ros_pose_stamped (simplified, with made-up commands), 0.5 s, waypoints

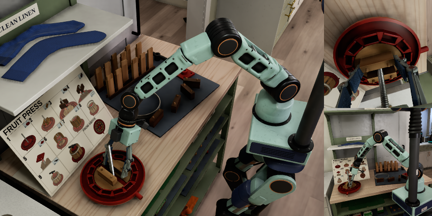R 546 367 65, 16 35 -92, -91 41 0, 79. Base. Camera 155 1094 1108, 21 -70 -68, -96 -28 0
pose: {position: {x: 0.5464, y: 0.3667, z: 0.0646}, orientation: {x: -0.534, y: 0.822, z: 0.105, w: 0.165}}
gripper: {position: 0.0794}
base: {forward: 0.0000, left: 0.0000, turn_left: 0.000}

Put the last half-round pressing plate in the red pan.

pose: {position: {x: 0.5465, y: 0.3667, z: 0.0645}, orientation: {x: -0.535, y: 0.822, z: 0.105, w: 0.165}}
gripper: {position: 0.0945}
base: {forward: -0.0001, left: 0.0002, turn_left: 0.000}
